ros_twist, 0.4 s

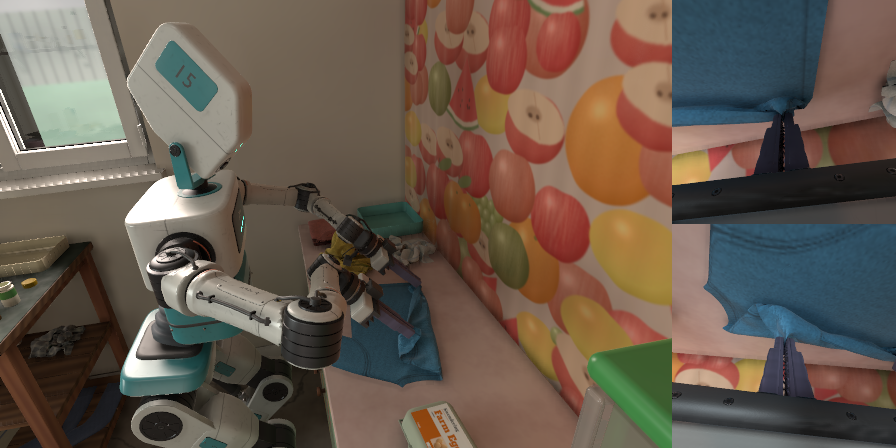R 510 -187 60, 70 -10 -70, 15 99 0, 3. L 606 35 40, 70 -10 -71, 15 99 0, 3. Base. Camera 279 -899 701, 10 90 -43, 99 -15 -8

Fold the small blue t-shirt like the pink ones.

right_twist: {linear: {x: -0.015, y: 0.001, z: -0.060}, angular: {x: 0.00, y: -0.07, z: 0.00}}
right_gripper: {position: 0.002}
left_twist: {linear: {x: -0.006, y: 0.001, z: -0.022}, angular: {x: -0.01, y: -0.08, z: 0.00}}
left_gripper: {position: 0.002}
cmd_vel: {linear: {x: 0.000, y: 0.000}, angular: {z: 0.000}}
